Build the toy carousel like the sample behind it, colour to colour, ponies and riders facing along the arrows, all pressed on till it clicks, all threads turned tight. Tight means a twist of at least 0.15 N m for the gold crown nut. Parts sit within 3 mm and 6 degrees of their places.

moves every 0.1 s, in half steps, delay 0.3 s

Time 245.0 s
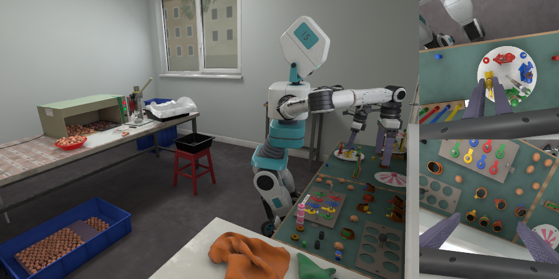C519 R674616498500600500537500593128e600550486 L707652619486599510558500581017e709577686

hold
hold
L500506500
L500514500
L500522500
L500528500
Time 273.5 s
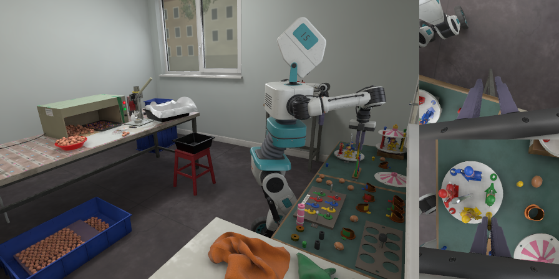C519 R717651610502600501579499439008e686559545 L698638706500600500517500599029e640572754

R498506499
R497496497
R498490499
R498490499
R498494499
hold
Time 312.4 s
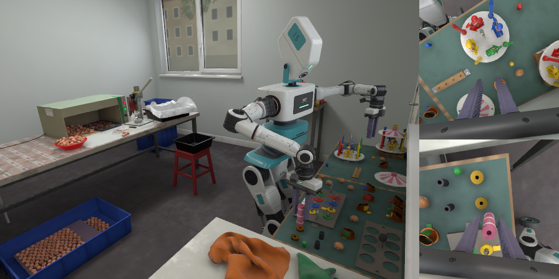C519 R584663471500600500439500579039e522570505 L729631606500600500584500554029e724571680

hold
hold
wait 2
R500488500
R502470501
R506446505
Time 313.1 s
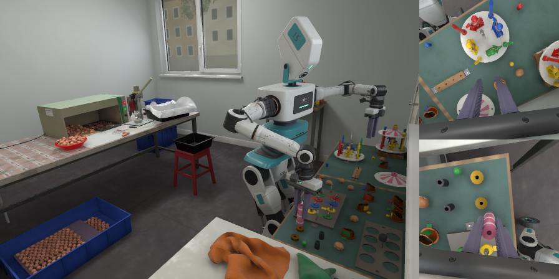C519 R584663471500600500439500580024e522570505 L729631606500600500584500554029e724571680

R515424514
R529416531
R546424546
R560442558
R567460563
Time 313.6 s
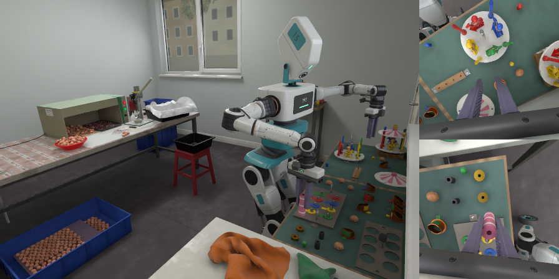C519 R587650473501600500439500580024e520569506 L729631606500600500584500554029e724571680

R558474559
R541484543
R526492524
R511498510
hold
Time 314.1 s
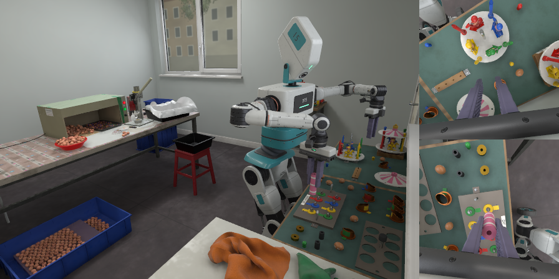C519 R602637488500600500439500579024e528564502 L729631606500600500584500554029e724571680

hold
B500500503
B500500511
B500500522
R502500501 B500500534
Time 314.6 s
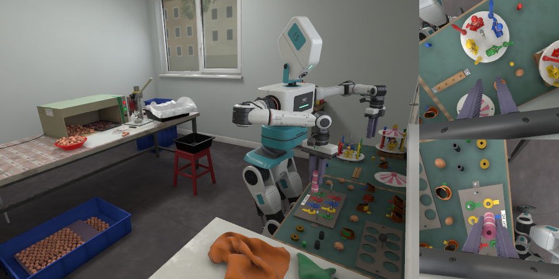C519 R604637490500600500439500579024e530563501 L729631606500600500584500554029e724571680

L501500503 B500500544
R502500501 B500500554
R503498499 B500500562
B500500568
R502500501 B500500573
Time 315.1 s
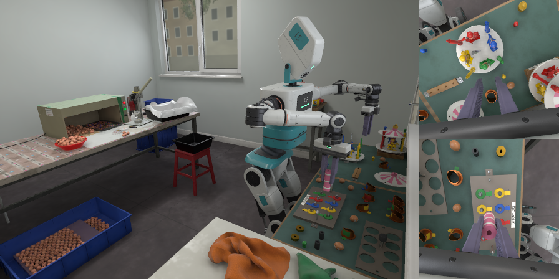C519 R620637492500600500430500572024e542563495 L730631621500600500577500564029e718571692

L499500502 B500500576
R500500500499498499500 B500500577
B500500576
L500500500 B500500574
B500500570
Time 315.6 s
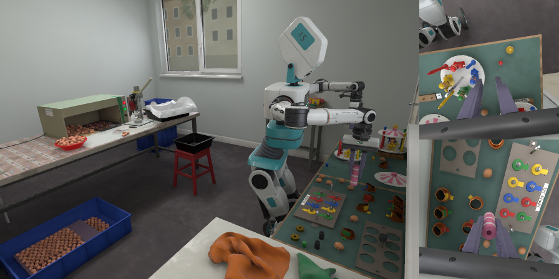C519 R654637503500600500413500550024e578563485 L725631657500600500557500582029e695571721

B500500565
B500500557
B500500548
R497500499 B500500537
L501500497 B500500527
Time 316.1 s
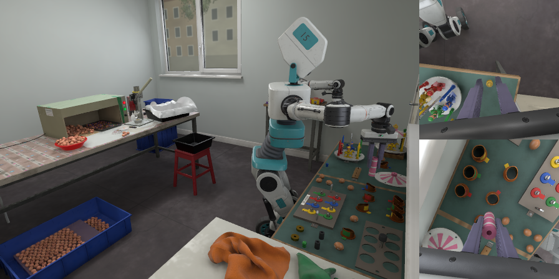C519 R684637522500600500403500525024e616563484 L711631689500600499533501594029e664571744

R499500498500502500500 B500500515
R499500498 L501500497
hold
hold
hold
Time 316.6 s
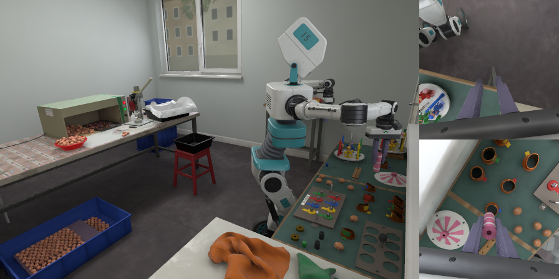C519 R694637531500600500401500515024e633563488 L703631701500600499523501597029e648571751

hold
R505496520500498500500
R508490542500496500500
R513484568500494500500
R516480590500494500500
R518480602500492500500
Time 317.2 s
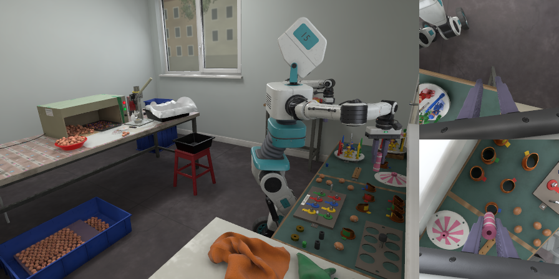C519 R694636532500600500401500515024e634563488 L703631700500600500523500597029e648571751

R520478605502490499500e575470557
R520476605503492501500e570466562
R521476605502492499500
R521478605502492499500
R520478605502492499500
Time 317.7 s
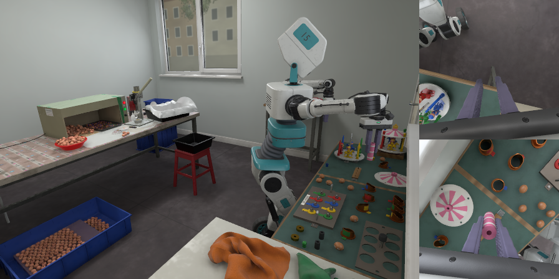C519 R699631556500600499400500508024e652556499 L703631700500600500523500597029e648571751

R520476605502490499500
R520476605502490499500
R520476605502492499500
R521476605500492500500
R521478605500492500500
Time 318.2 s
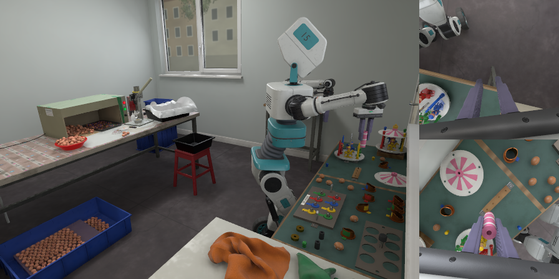C519 R705625585500600500400500500024e669550519 L703631700500600500523500597029e648571751

R521480603501492497500
R519484597501492497500
R516492590502492499500
R512508566502494499500
R509518537
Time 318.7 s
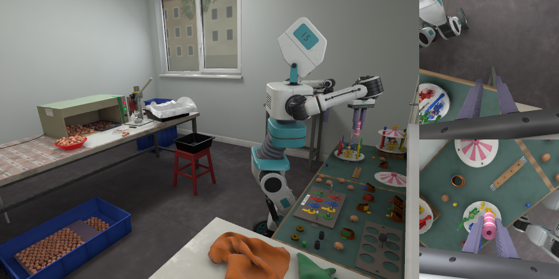C519 R711619614499600499400499492024e680548546 L703631700500600500523500597029e648571751

R505514515
hold
hold
hold
R500504500
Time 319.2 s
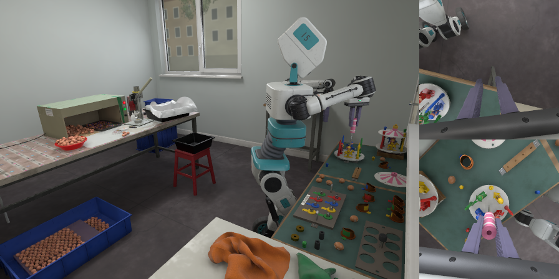C519 R714620629500600500401500488024e682550561 L703631700500600500523500597029e648571751

R498508501
R498514501
R500516500
R500512500
R500504500500498500500
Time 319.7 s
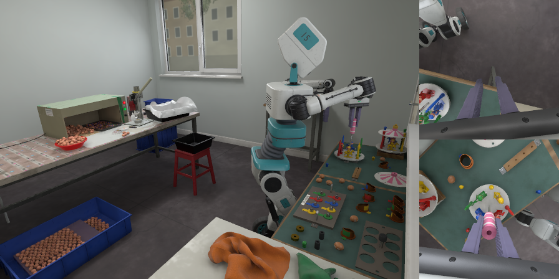C519 R714621629500600500401500488024e682550561 L703631700500600500523500597029e648571751

hold
hold
R500518500
R500536500
R500552500
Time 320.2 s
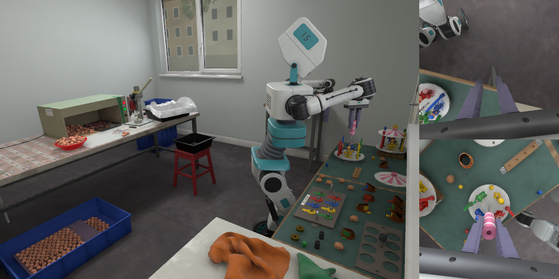C519 R714623629500600500401500487024e682551561 L703631700500600500523500597029e648571751

R500562500
R501566502
R501564502
R500564500
R500564500
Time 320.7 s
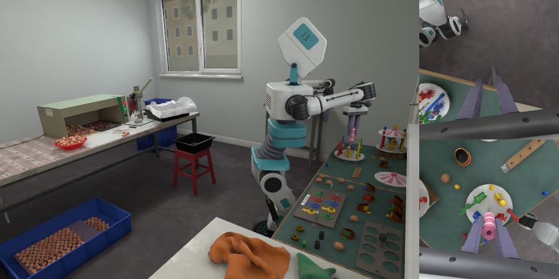C519 R714636629500600500401500487024e684556561 L703631700500600500523500597029e648571751

R500556500
R500544500e503518508
R500534500e501510510
R500526500e501508508
R500514500e501506502
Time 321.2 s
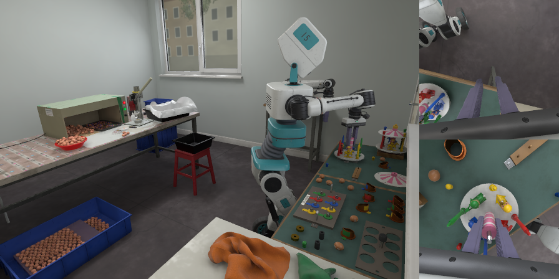C519 R714652629500600500401500487024e685565562 L703631700500600500523500597029e648571751

Re501502502
R500504500
hold
R500504500500500500514
hold
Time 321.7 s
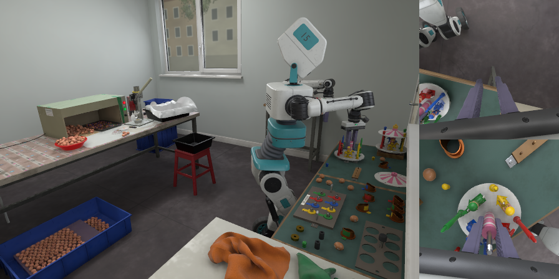C519 R714656629500600500401500487024e685567563 L703631700500600500523500597029e648571751

R501502502
hold
hold
R499496498
R500492500
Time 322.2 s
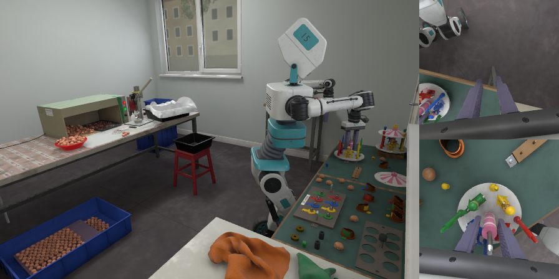C519 R714657629500600500401500487038e685567563 L703631700500600500523500597029e648571751

R500476500
R500456500
R501428497500498500500
R502408493500492500500
R505410479501468502500
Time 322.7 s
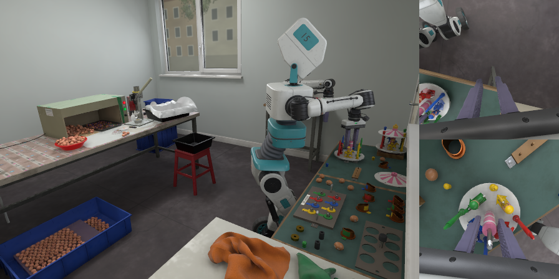C519 R714653629500600500401500487038e685566563 L703631700500600500523500597029e648571751

R509426465503442503500
R513460453506426504500
R513492447506418504500
R513512445506414506500
R513516445505414507500
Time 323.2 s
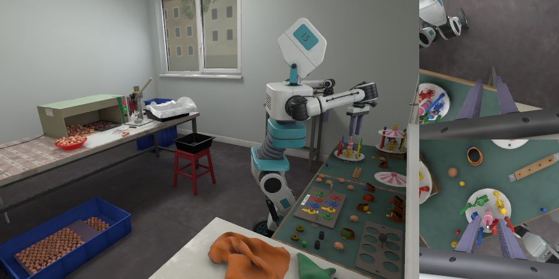C519 R716631623499600502410500457038e683556557 L703631700500600500523500597029e648571751

R515516444505414507500
R513516445503414508500
R514516442500414506500
R514516442500414506500
R514514442500414506500
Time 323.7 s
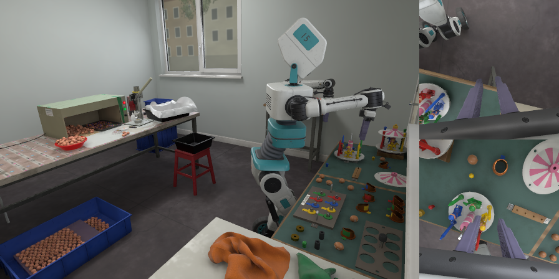C519 R719634608490599503468500405038e683562545 L703631700500600500523500597029e648571751

R516514442498414507500
R516514442496414508500
R517514439494414506500
R517516439493414505500
R518516441493414505500
